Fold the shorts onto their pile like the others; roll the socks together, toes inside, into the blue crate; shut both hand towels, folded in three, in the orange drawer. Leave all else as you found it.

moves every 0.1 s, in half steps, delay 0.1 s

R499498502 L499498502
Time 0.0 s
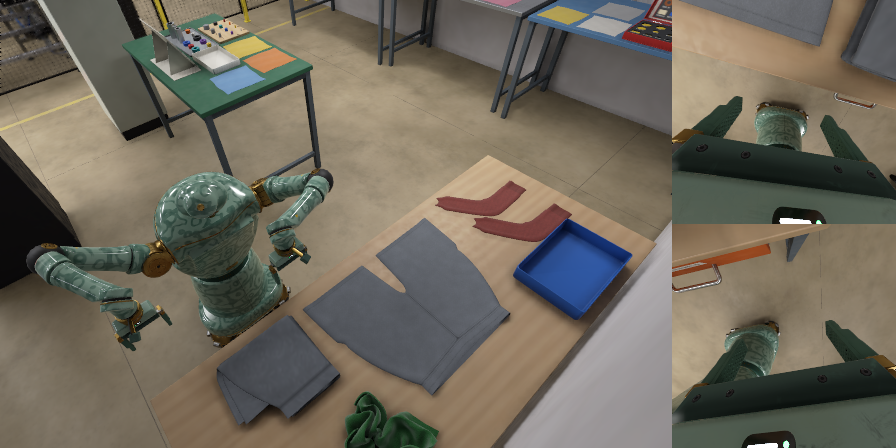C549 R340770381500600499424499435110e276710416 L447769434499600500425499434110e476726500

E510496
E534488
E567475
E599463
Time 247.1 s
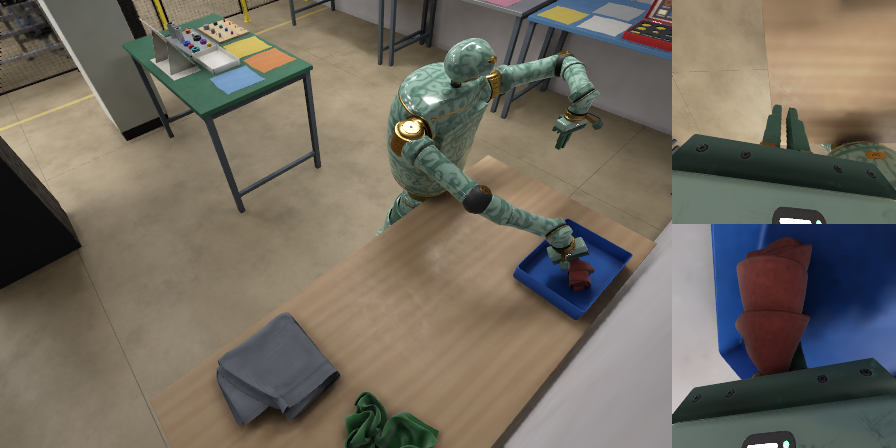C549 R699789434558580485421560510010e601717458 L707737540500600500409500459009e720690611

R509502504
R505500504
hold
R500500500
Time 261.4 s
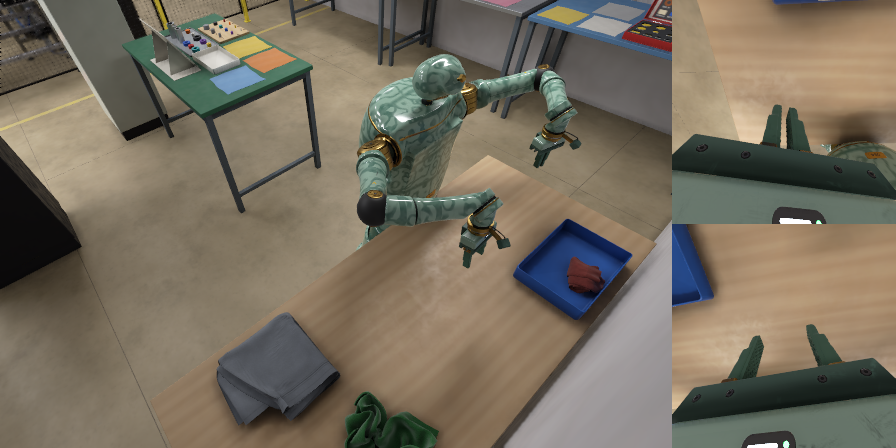C549 R590737413507599492425500434061e516678418 L675737514500600500409500459009e691690587

B498444499
B498441499
B498439499
B497438499
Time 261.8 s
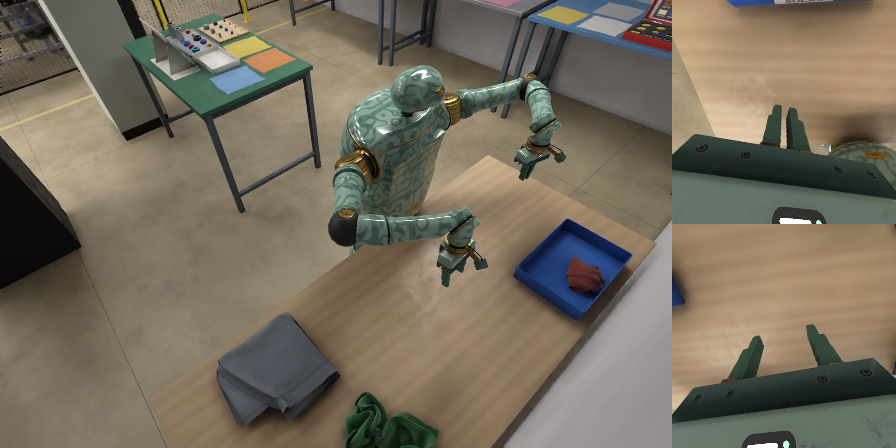C549 R570737398507599492425500434061e497678402 L656737499500600500409500460009e672690571

B497438499
B498437500
B498436500
B497435499
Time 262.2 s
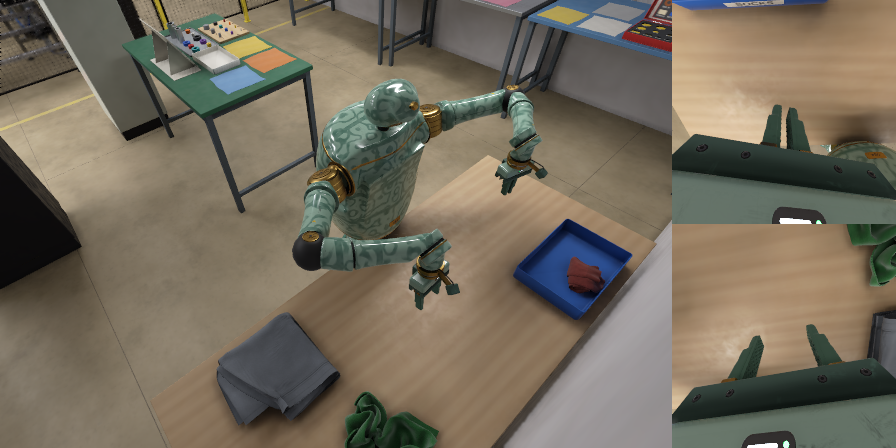C549 R549737381507599492425500434061e476678385 L635737481500600500408500460009e652690554

B497436499
B498437499
B498438499
B497438499
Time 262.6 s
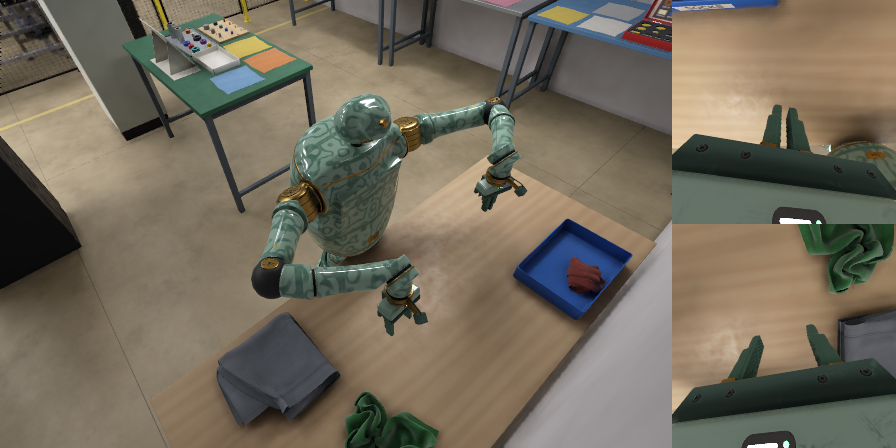C549 R527737363507599492424500435061e454678368 L613737463500600500408500460009e630690536

B497440500
B498442500
B498444499
R502500501 B498447499
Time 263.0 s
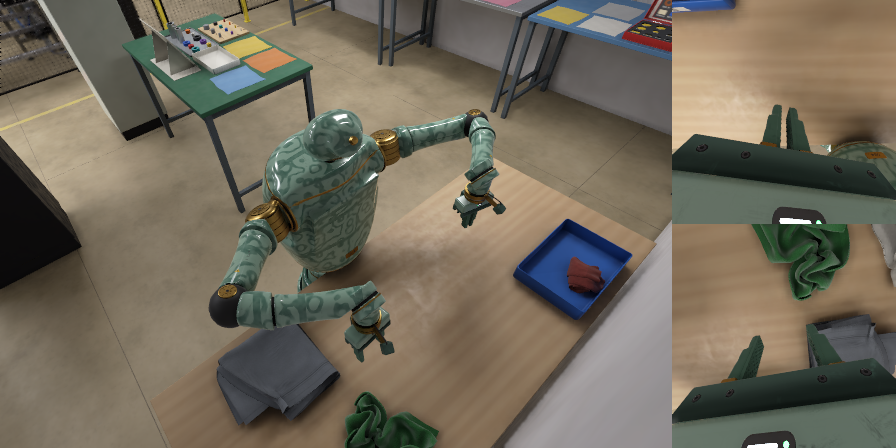C549 R506737347507599492424500435061e433678352 L593737447500600500408500460009e610690520

B498449499
B498452500
B498455500
B498459499
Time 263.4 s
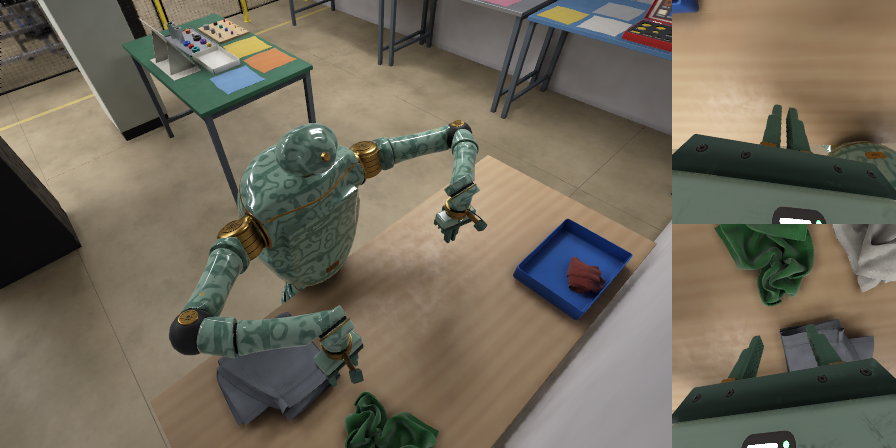C549 R489737333507599492424500435061e416678338 L576737433500600500408500460009e592690506

B499462499
B499466500
B499470500
B499474500
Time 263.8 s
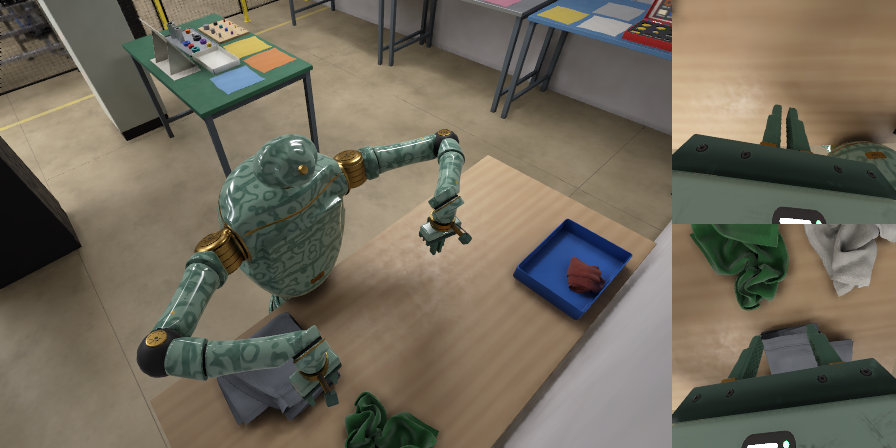C549 R477737323507599492424500435061e402678327 L564737423500600500408500460009e579690495

B499479500
B499483500
B499488499
B500492500
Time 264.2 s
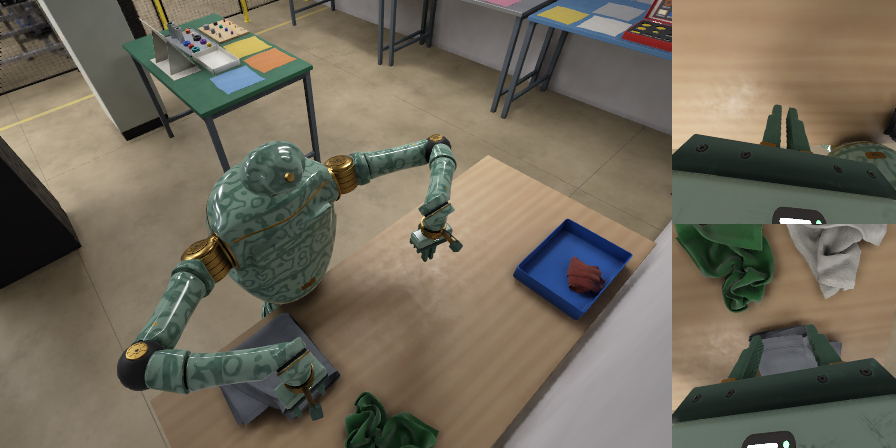C549 R470737318507599492424500435061e395678322 L557737418500600500408500461009e572690489

hold
hold
hold
hold
R504500501500494500497
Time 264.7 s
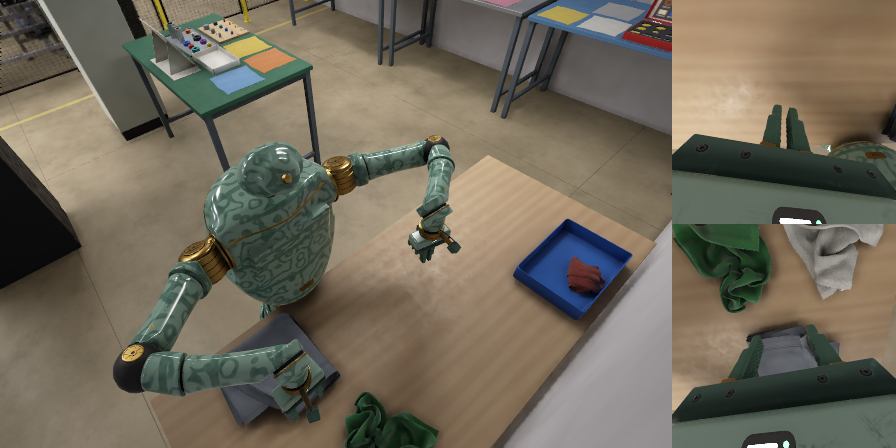C549 R469737317507599492424500435061e393678320 L556737417500600500408500461009e570690488

R509502501500488500500
R513506502500480503500
R515508503500474503497
R519512504500468503500
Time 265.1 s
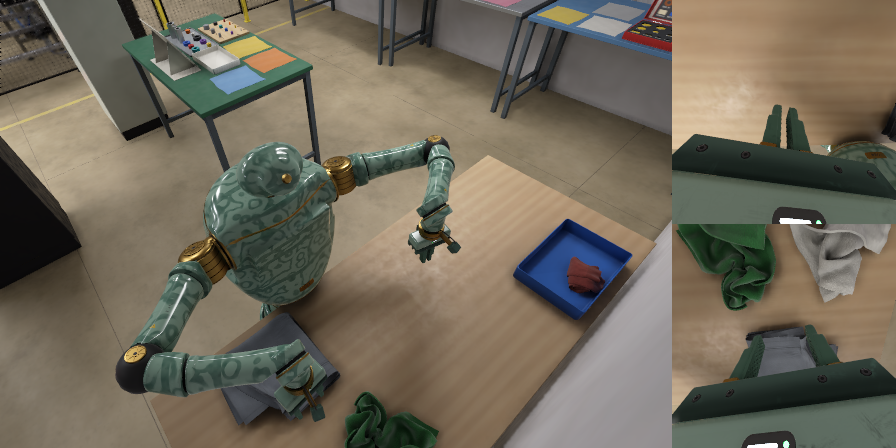C549 R470738317507600493430499429058e395679320 L556737417500600500408500461009e570690488

R524512505500464503500
R524516507502462504500
R524518507502464504495
R524520507500464503500
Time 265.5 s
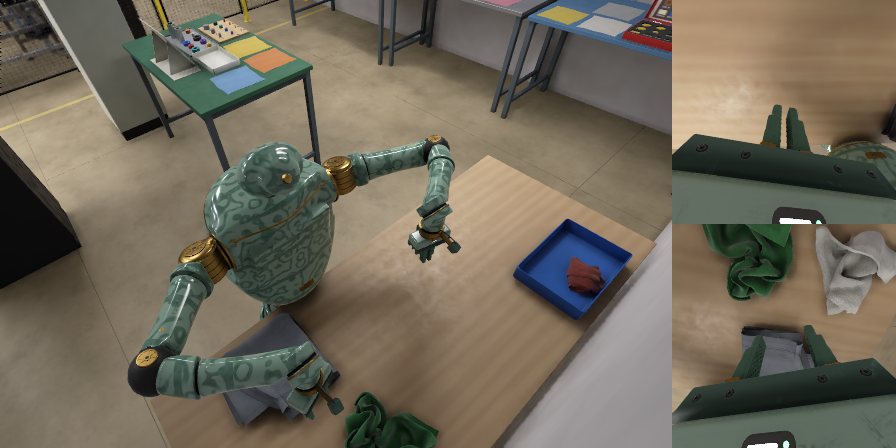C549 R475741318506600495450499413055e400682319 L556737417500600500408500460009e570690488

R523520506500462503500
R523520509500462503500
R522524511500462503496
R522526511502462504500
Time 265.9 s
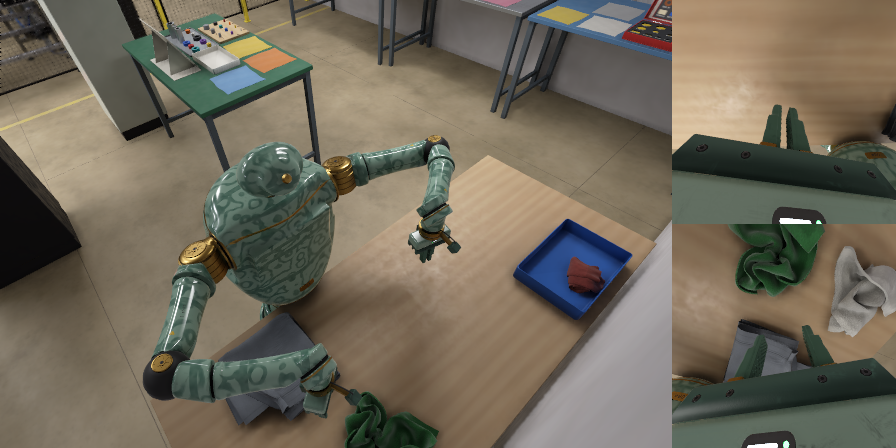C549 R480745320504600497476498403050e406685318 L556737417500600500408500461009e570690488

R522526511502464504500
R522526511500464503500
R521526512500462503495
R521526512500462503500
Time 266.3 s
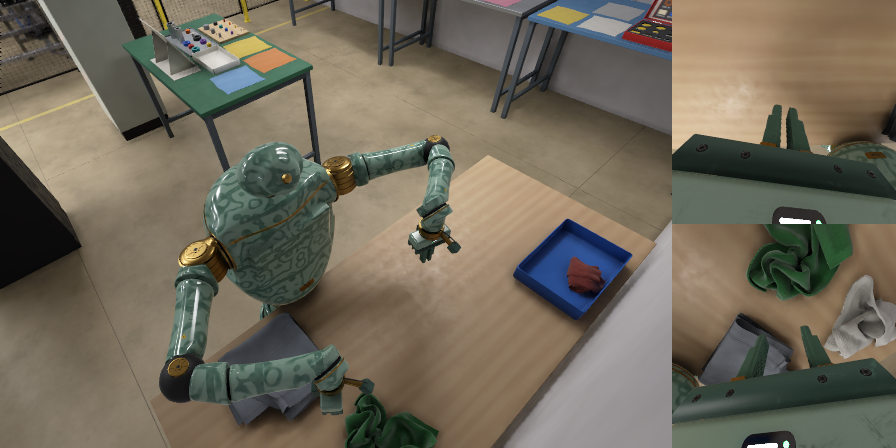C549 R485751322502600499504499400046e412690318 L556737417500600500408500461009e570690488

R521528512500462503500
R520530514500464503500
R521530515502464501497
R521534515500462500500
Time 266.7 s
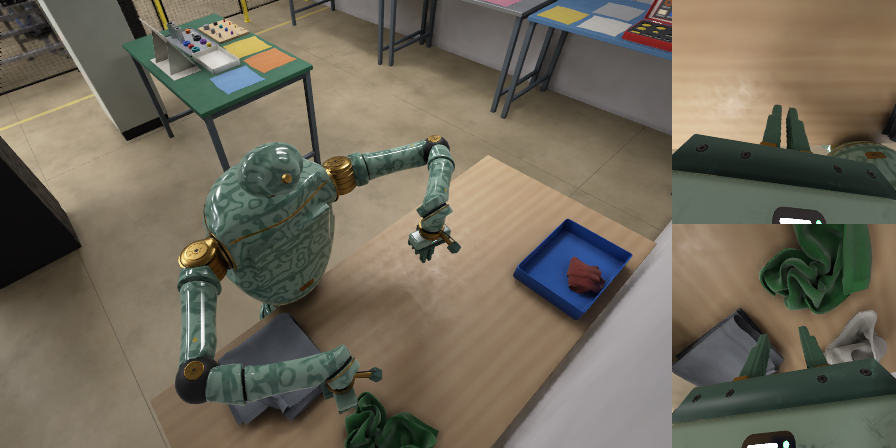C549 R489757325500600500532500405041e418695319 L556737417500600500408500461009e570690488

R518538516500462500500
R518536516500466500500
R516532512500472500500
R513524509500478500500
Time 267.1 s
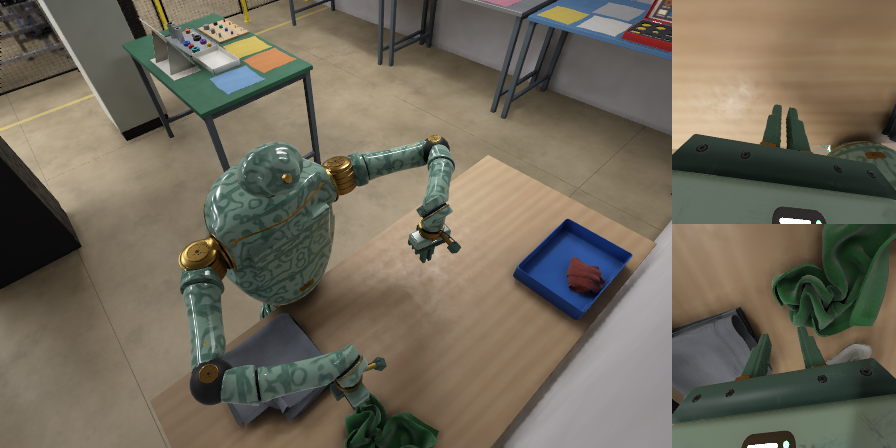C549 R494765328499600500557500418038e423702320 L556737417500600500408500461009e570690488

R509518509501486498497
R505508503500492497497
hold
hold
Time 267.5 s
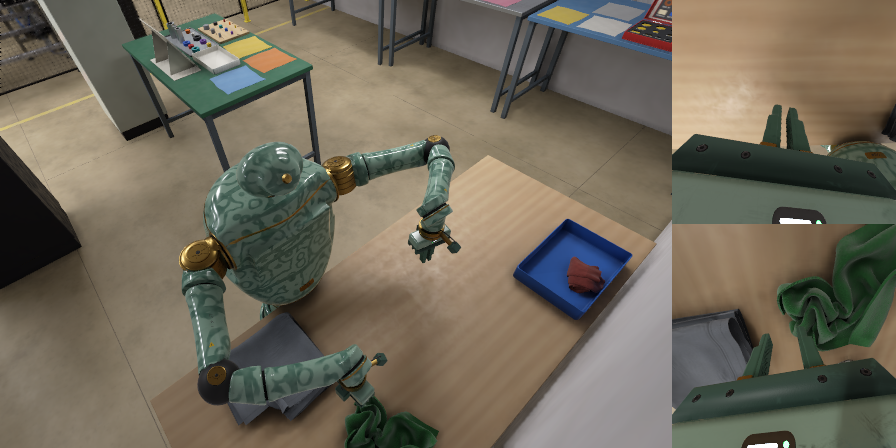C549 R496769330500600500566500425035e425705321 L556737417500600500408500461009e570690488

R498500499500502500500
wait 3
R500498490
R499498477500502500497
R498500464
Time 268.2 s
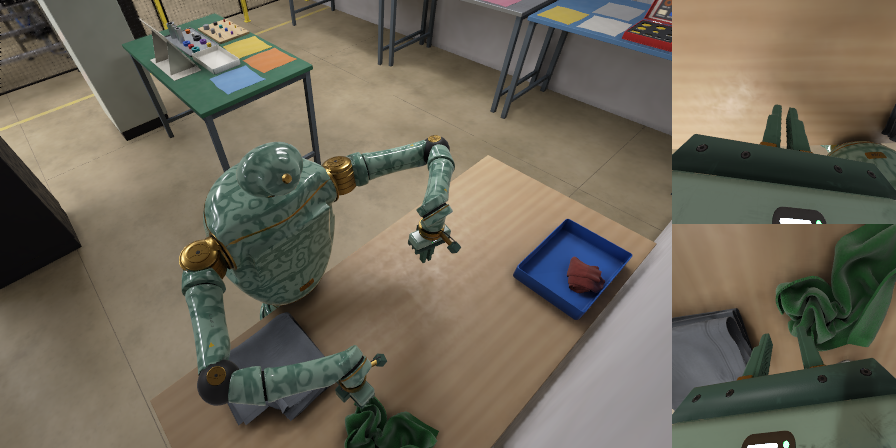C549 R496769329500600500567500425035e425705321 L556737417500600500408500461009e570690488

R497502456500500500496
R496504450
R496506450500502500496
R497508456
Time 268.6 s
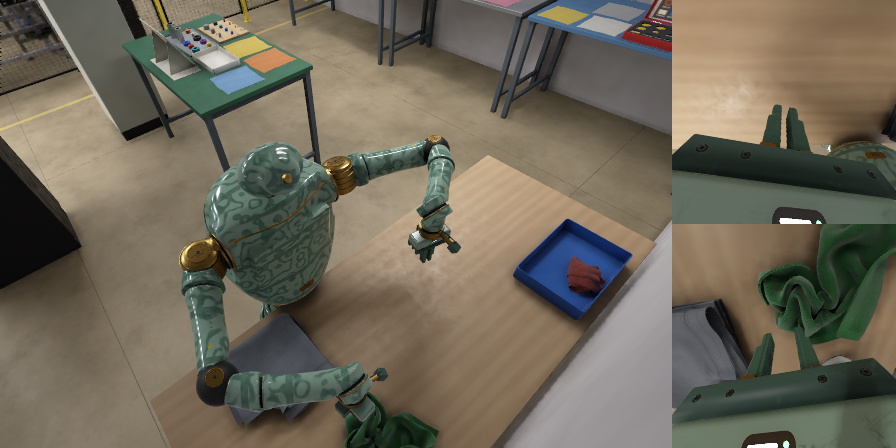C549 R495770319500600500567500425026e424706321 L556737417500600500408500461009e570690488

R495512465
R496516475
R497518483498500499497
R499526492
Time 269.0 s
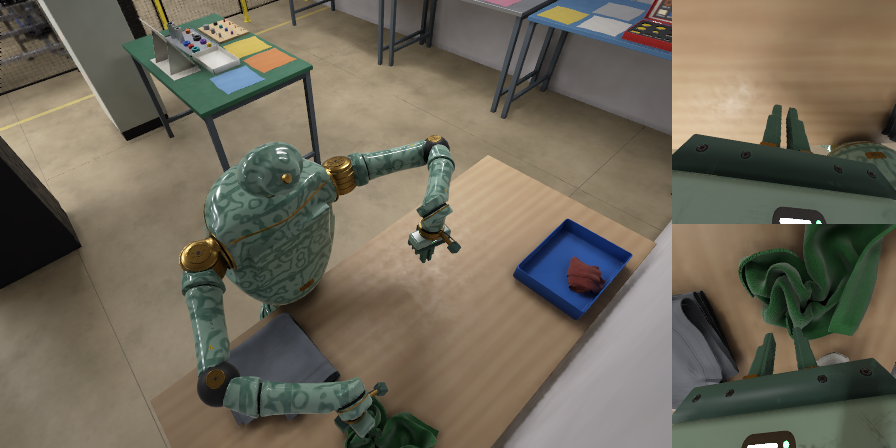C549 R494773313500600500566500425023e423708321 L556737417500600500408500461009e570690488

R498530496
R498528499
R498520499
R500510497
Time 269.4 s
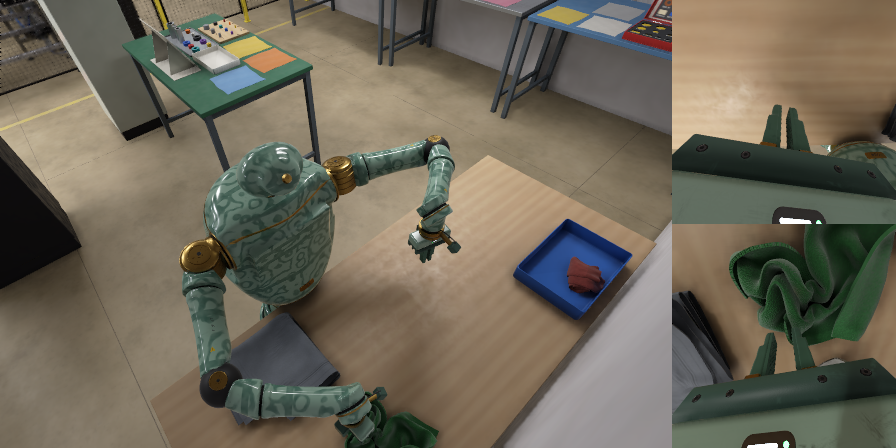C549 R494779312500600500567500425023e424711321 L556737417500600500408500461009e570690488

hold
R500500500
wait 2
R500502500
R500506500
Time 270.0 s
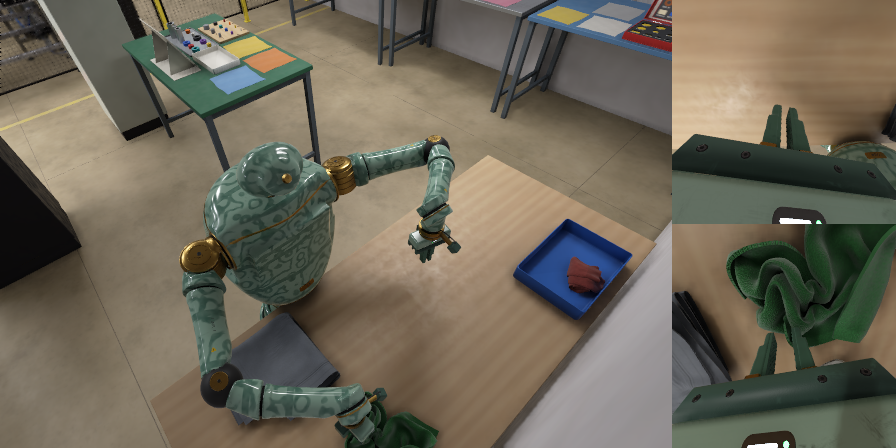C549 R494780312500600500567500425023e424712322 L556737417500600500408500461009e570690488

R500510500
R500514500
R500518500
R501522498
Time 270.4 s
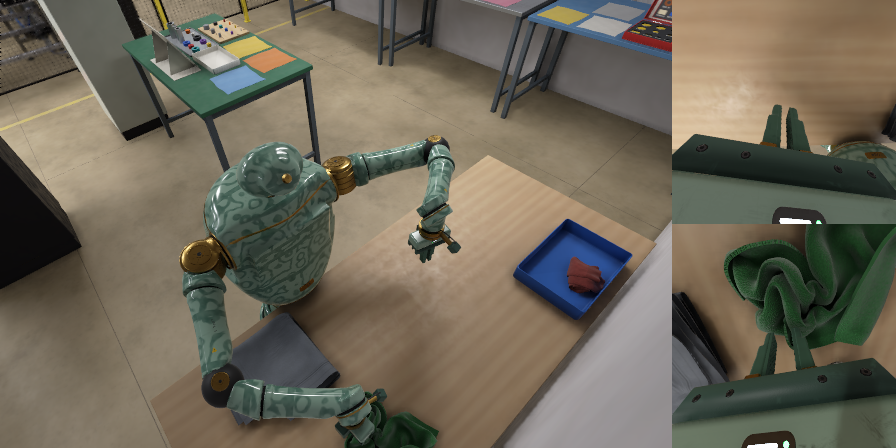C549 R494782312500600500567500425023e424714322 L556737417500600500408500461009e570690488

R501522498
R500522500
R500520500
R500516500
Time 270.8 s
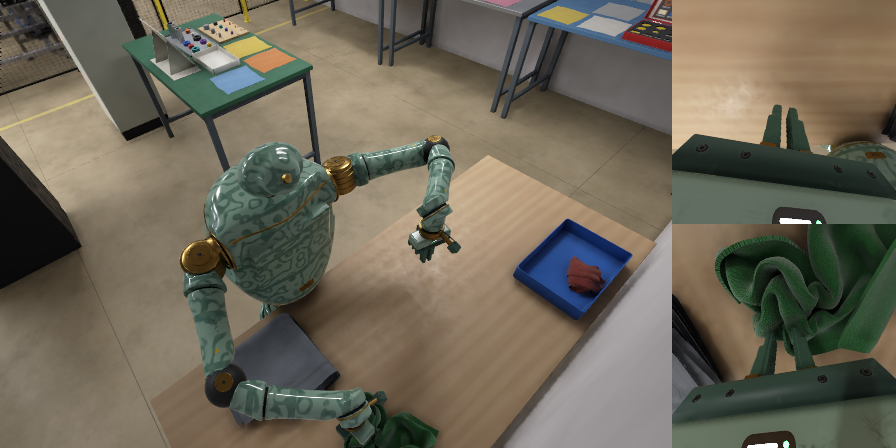C549 R494787312500600500567500425023e425716323 L556737417500600500408500461009e570690488

R501512498
R501510498
hold
hold
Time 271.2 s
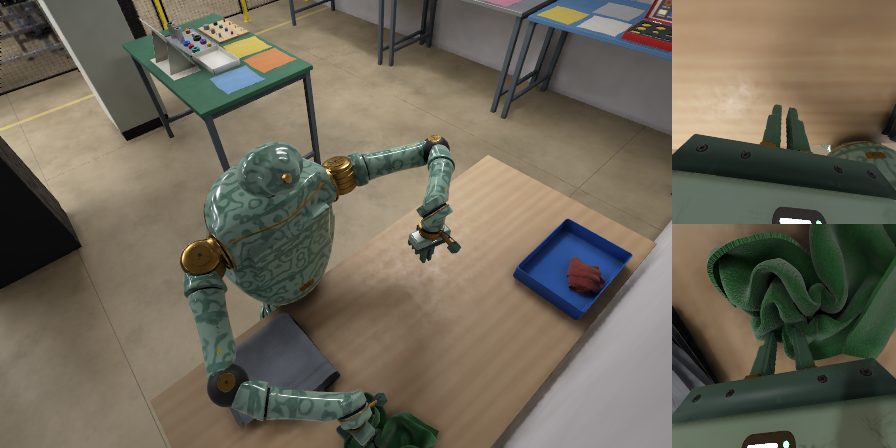C549 R494790312500600500566500425023e425718323 L556737417500600500408500461009e570690488

hold
R498500499500500500493
hold
hold
R500500500
